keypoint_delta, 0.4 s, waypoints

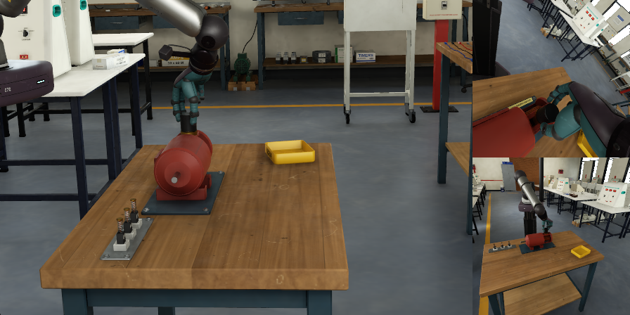R -128 369 1839, 0 100 -1, -49 0 87, 45, tips 15 16 124, 24 76 125, 7 77 125, -10 41 63, -22 40 57. Base. Camera 531, -1 25 97, 100 3 0

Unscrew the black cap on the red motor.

R500500498435500505568499501t500501500i500500500m500499501r500500503l501500502 B500500500
